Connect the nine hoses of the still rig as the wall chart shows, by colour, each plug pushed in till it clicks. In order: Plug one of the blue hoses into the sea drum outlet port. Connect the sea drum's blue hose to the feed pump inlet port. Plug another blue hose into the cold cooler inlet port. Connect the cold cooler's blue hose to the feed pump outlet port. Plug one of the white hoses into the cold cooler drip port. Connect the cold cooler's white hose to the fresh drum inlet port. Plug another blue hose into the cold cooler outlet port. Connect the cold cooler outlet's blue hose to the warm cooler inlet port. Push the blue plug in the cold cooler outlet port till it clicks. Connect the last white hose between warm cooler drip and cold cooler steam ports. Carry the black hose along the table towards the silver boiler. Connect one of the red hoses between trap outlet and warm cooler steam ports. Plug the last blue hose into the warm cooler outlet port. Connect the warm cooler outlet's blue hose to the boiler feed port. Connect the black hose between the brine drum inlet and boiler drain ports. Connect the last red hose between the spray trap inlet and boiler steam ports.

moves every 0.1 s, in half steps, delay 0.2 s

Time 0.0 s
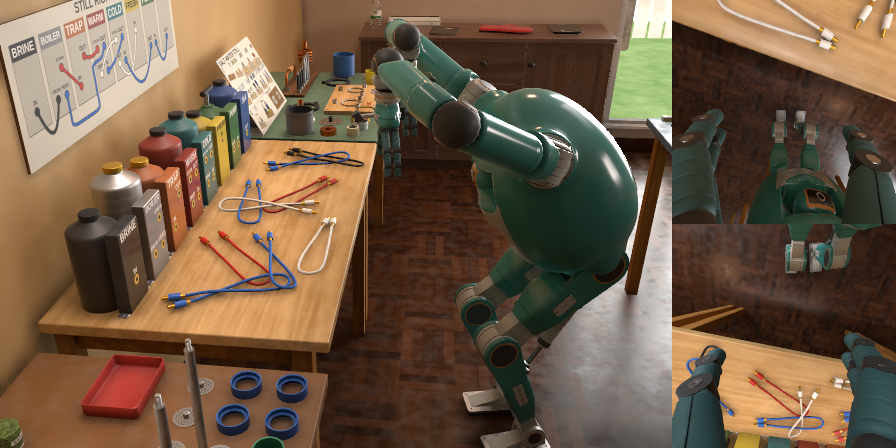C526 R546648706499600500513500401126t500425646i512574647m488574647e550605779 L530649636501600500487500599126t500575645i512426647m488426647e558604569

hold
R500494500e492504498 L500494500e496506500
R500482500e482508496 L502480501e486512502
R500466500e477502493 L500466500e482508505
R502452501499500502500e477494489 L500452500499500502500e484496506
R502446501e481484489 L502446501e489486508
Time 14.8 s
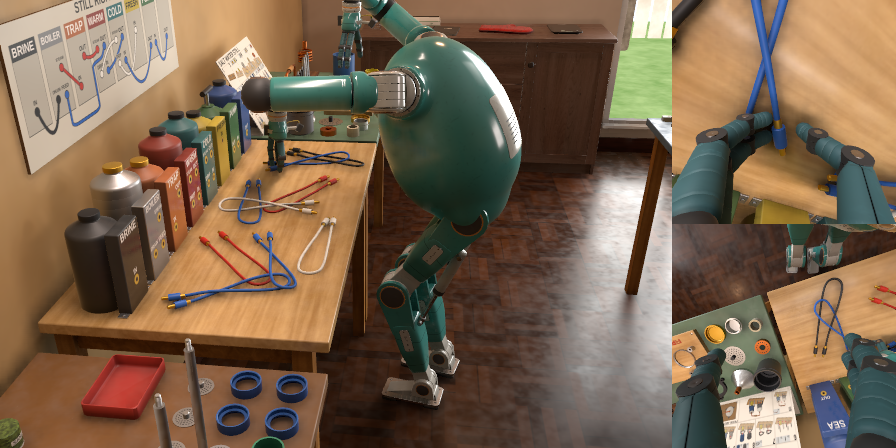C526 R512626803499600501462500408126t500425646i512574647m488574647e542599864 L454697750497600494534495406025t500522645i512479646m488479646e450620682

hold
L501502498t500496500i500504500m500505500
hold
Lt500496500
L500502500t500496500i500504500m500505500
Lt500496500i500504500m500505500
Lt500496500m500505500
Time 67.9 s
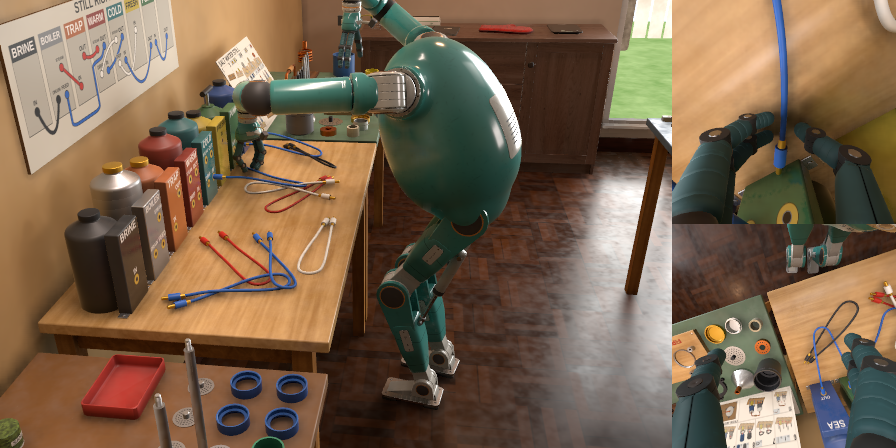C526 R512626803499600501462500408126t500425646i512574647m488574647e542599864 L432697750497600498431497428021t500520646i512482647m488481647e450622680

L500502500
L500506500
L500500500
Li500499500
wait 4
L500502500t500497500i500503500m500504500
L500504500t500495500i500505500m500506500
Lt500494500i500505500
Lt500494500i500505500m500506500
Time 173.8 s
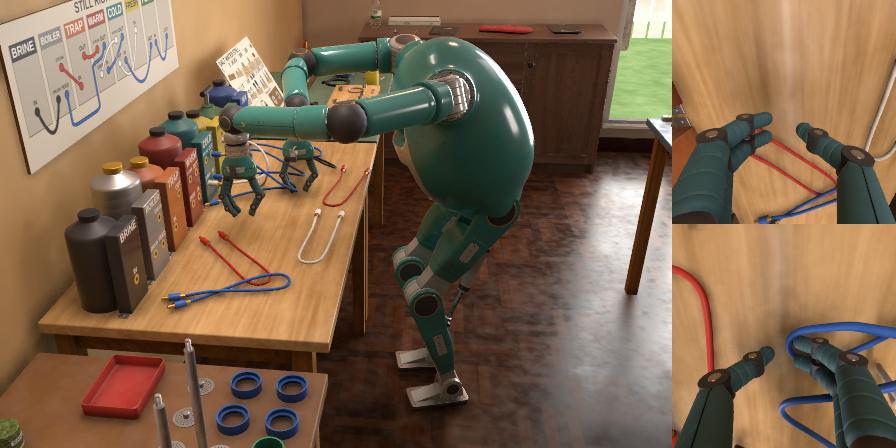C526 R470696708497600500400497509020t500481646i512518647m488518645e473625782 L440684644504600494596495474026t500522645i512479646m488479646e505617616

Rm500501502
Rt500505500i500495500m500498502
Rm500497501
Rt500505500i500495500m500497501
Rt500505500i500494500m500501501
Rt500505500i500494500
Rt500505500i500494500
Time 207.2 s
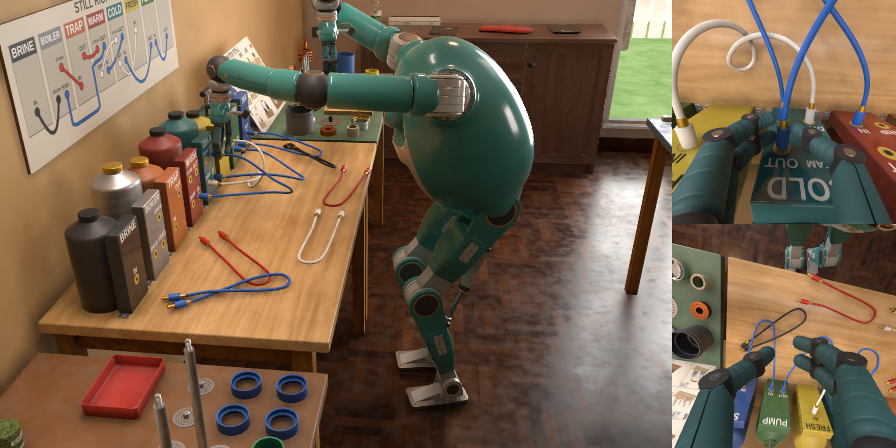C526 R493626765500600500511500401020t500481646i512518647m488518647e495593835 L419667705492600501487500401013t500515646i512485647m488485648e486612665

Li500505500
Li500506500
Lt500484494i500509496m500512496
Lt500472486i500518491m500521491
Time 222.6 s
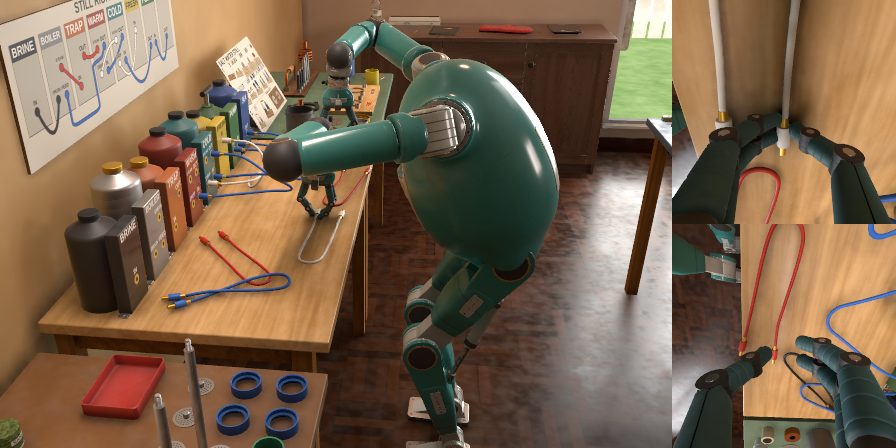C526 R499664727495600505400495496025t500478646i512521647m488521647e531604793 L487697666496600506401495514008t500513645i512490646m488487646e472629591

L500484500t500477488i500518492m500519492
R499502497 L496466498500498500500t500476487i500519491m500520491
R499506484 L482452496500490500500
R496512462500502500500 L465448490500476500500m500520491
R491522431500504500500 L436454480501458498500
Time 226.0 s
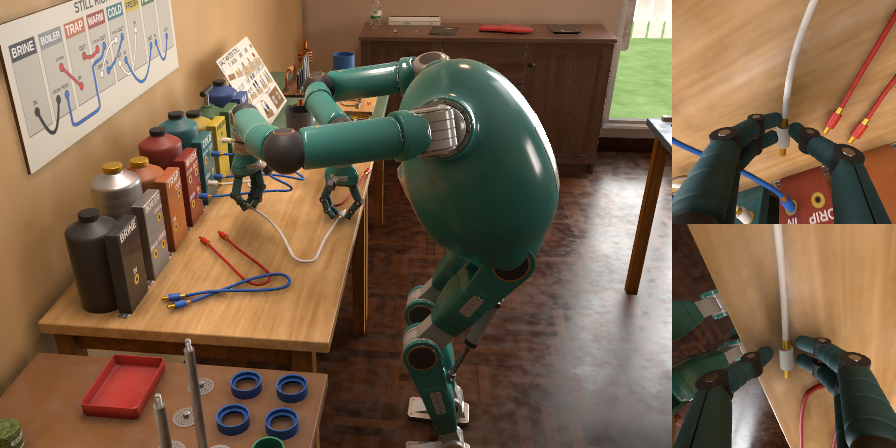C526 R501697665497600506406495533025t500479645i512521647m488521647e487631734 L442684653495600502441499419007t500513645i512490646m488487646e474621583

hold
Rt500502501i500495500m500495500
Rt500503501m500494500
Ri500494500
R497504501t500504500i500494499m500494499
Rt500505500i500494500m500494500
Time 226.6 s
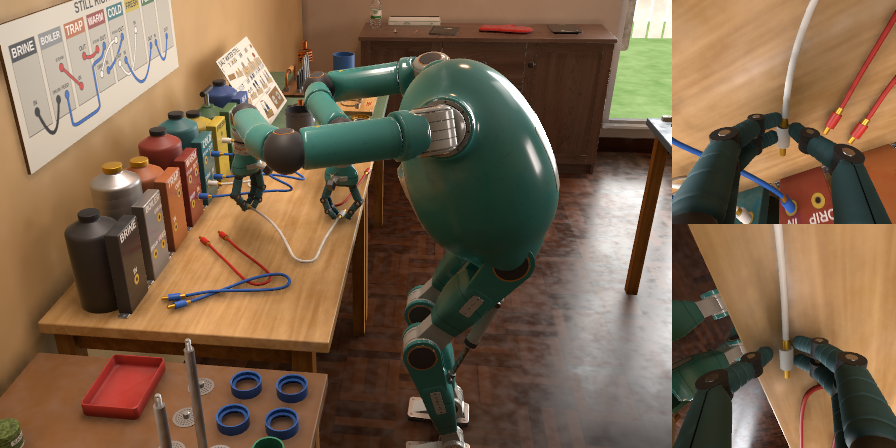C526 R501697664497600506406495533019t500480645i512516647m488516647e488631734 L442684653495600502441499419007t500513645i512490646m488487646e474621583

Ri500495500m500494500
Rt500505500i500495500m500495500
Rt500501500i500495500m500499499
Ri500494500
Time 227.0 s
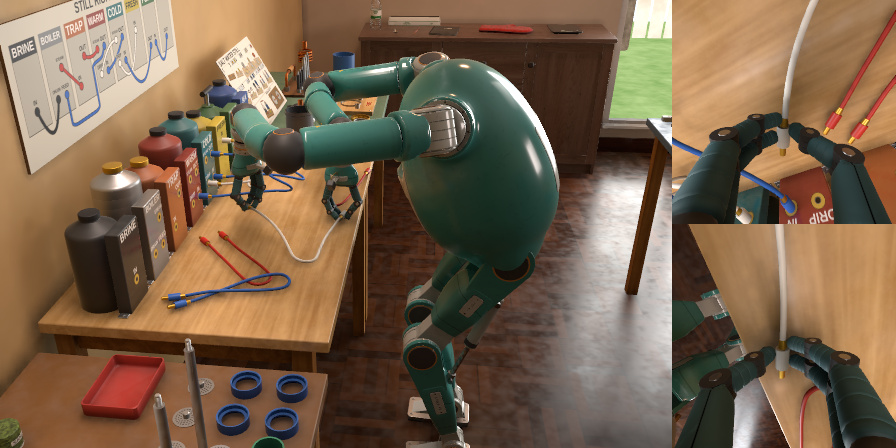C526 R501697664497600506406495533012t500482646i512511647m488512647e487631734 L442684653495600502441499419007t500513645i512490646m488487646e473621583

Rt500508497i500495497m500493497
Rt500515494i500490495m500487495
Rt500521490i500486492m500483493
Rt500520491
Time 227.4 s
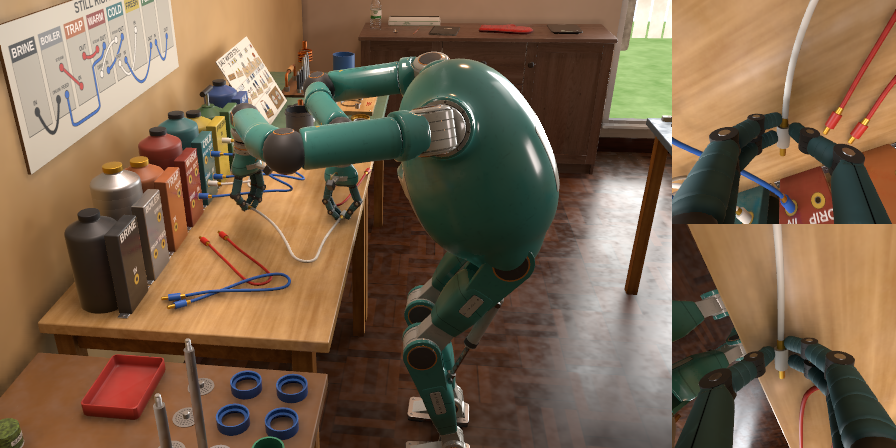C526 R501697664497600506406495533009t500483645i512508646m488510646e487631734 L442684653495600502441499419007t500513645i512490646m488487646e473621583

Ri500487494
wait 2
R499490502t500524488i500483491m500481491
R499472502t500526488i500482491m500480491
R499446502500490500500t500526487
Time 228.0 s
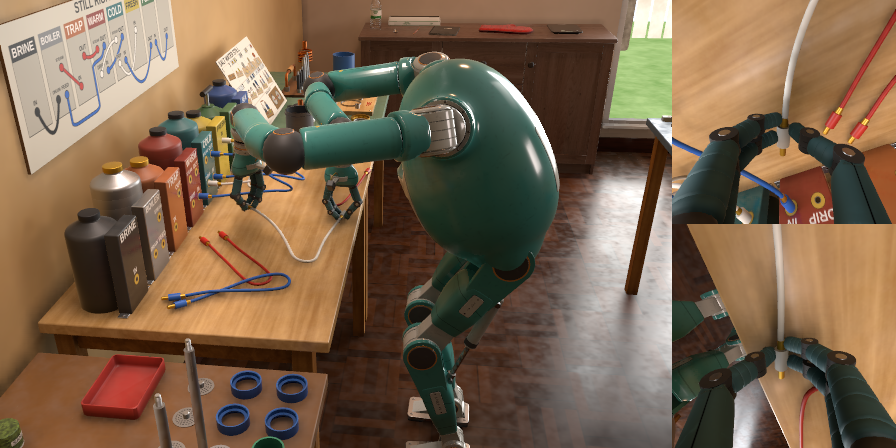C526 R501697664497600506406495533008t500483645i512508646m488510646e487631734 L442684653495600502441499419007t500513645i512490646m488487646e473621583

R495428506500478500500m500479490e496446509 L499498502
R476426522500462500500 L489494504500496500500
R456436541499450497500 L477488506502492501500
R440448555499438497500 L456476512504480502500e494484522
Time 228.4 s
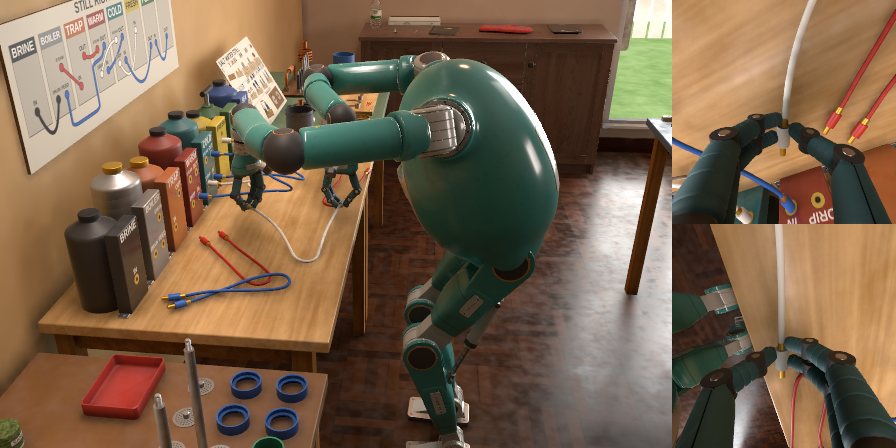C526 R500684666496600506403495522007t500484645i512508646m488510646e487621737 L442683653495600502442499419007t500513645i512490646m488487646e473621583

R433458561499430497500 L441470516503466504500
R428462565501426498500 L434474517502458505500
R429468563501428498500 L437486516502456505500
R435472560501436498500 L452510512502464505500
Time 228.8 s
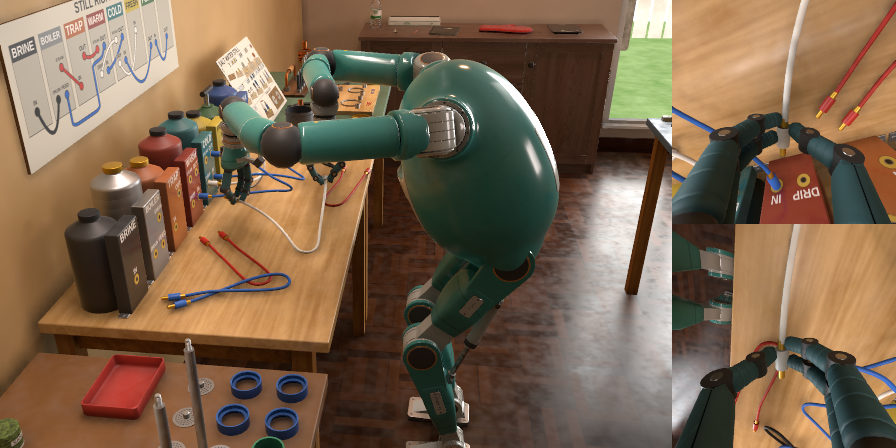C526 R486673678496600504404497474007t500484645i512508646m488510646e492615752 L431678656493600503458500409007t500513645i512490646m488487646e472618590

R442476554503448499500 L471528508502474505500
R452478543502462501500e516482526 L486530502501484503500
R464484532500474500500 L491522500501490503500
R476490522500484500500 L496512500
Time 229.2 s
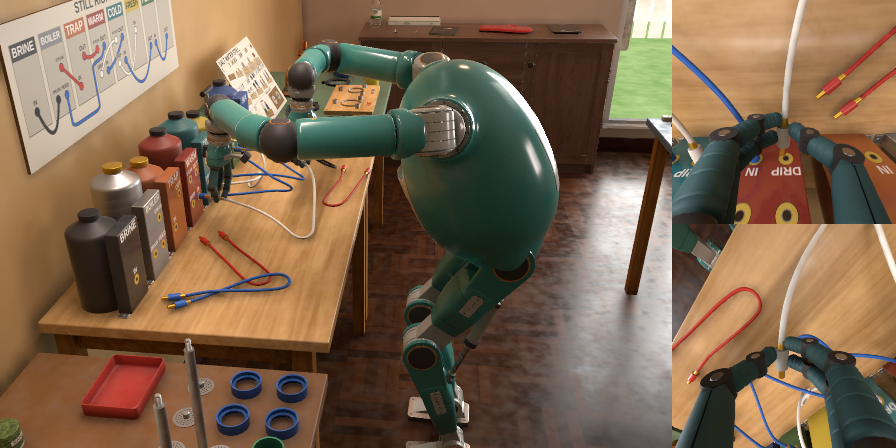C526 R472667691496600503424499435007t500484645i512508646m488510646e496612761 L422681658489599502482500402007t500513645i512490646m488487646e471621596

R484494514500492500500 L500508500
R490494506502496501500
R496498503
hold
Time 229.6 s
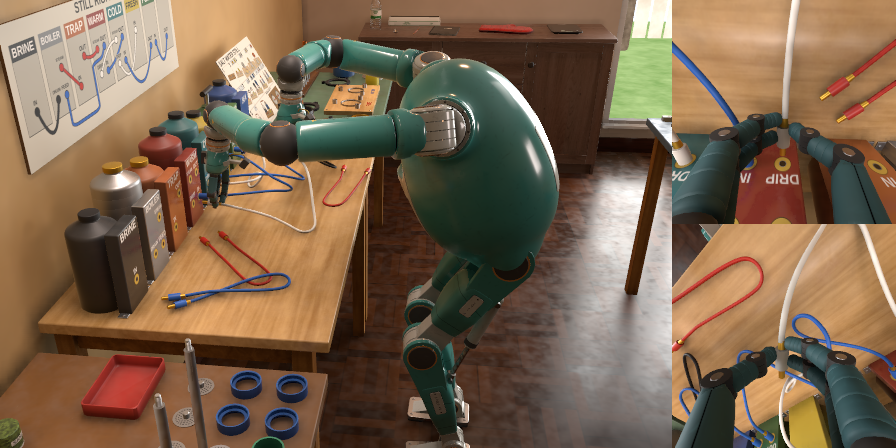C526 R467664695496600503431499428007t500484645i512508646m488510646e497611763 L421683658489599502485500401007t500513645i512490646m488487646e471622596

hold
L491500500500500496500
L484502501498498490500
L479502503497498492500
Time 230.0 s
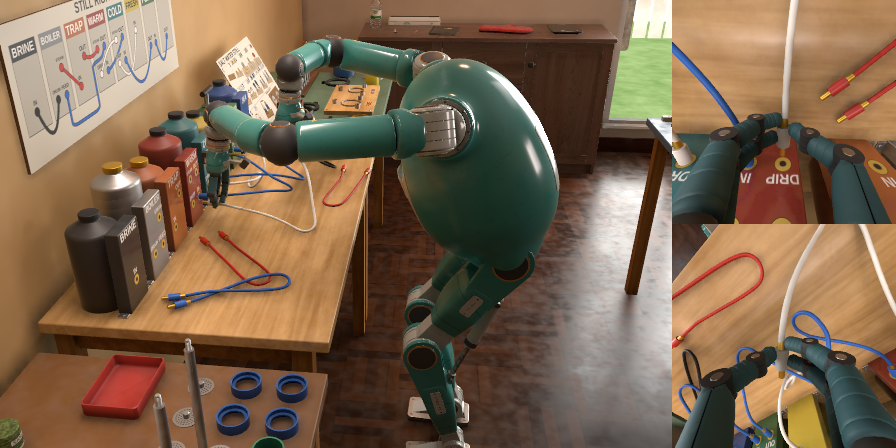C526 R467664695496600504431500427007t500484645i512508646m488510646e497611763 L420683658490599502485501401007t500513645i512490646m488487646e471622597

L476500504498500495500
L481500502
L486500502
L486500502
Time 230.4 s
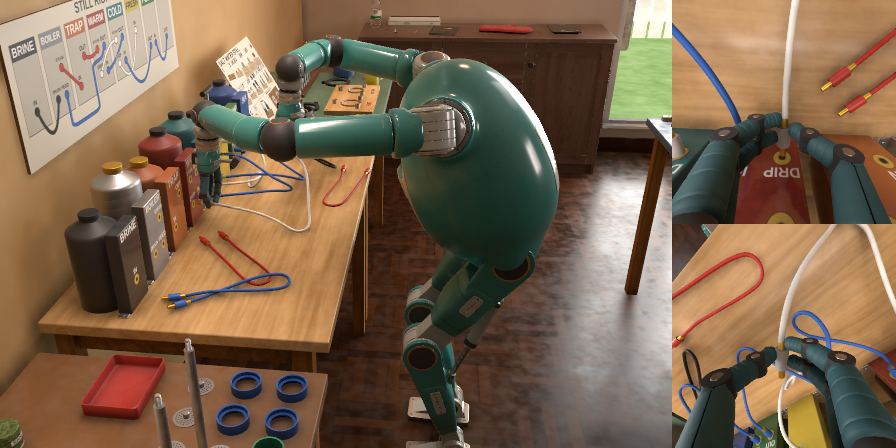C526 R467664696496600504431500427007t500484645i512508646m488510646e497611763 L416684659495600501486500401007t500513645i512490646m488487646e470622604

L488500501
hold
hold
L491500500
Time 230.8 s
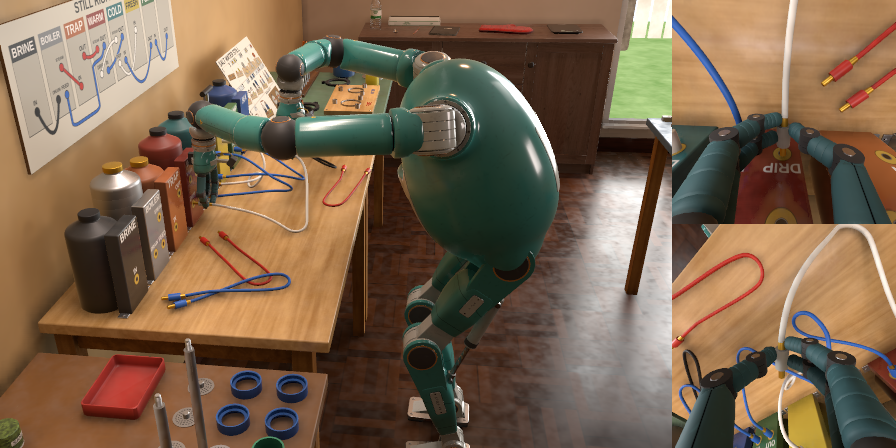C526 R467664695496600504431500427007t500484645i512508646m488510646e497611763 L415684659495600501485500401007t500513645i512490646m488487646e470622606

hold
hold
hold
L500498500
L510498498
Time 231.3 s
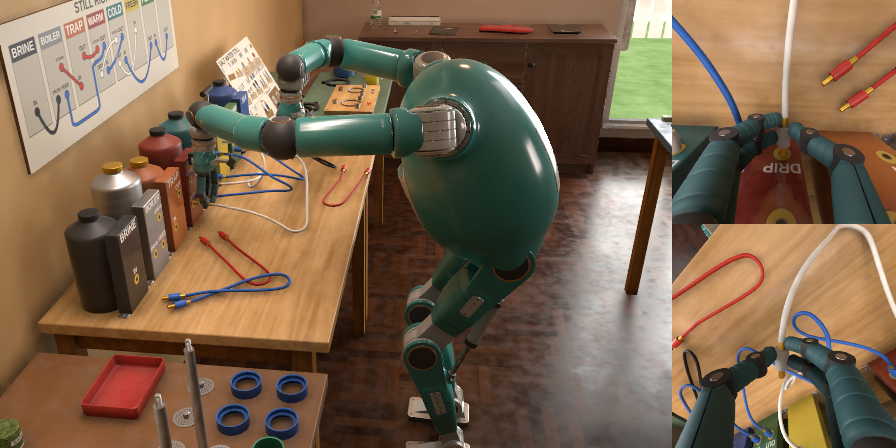C526 R467664695496600504431500427007t500484645i512508646m488510646e497611763 L415684659495600500485500401007t500513645i512490646m488487646e470622606

L517500497
L521502497
L514500498
hold
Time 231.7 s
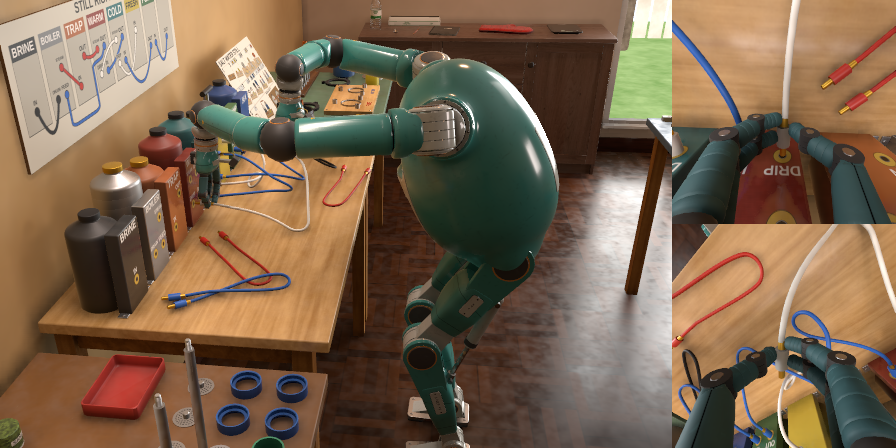C526 R467664695496600503431500427007t500484645i512508646m488510646e497611763 L417684659494600501486500401007t500513645i512490646m488487646e470622602

hold
hold
L498500499
L494502499
L490502502501502498500
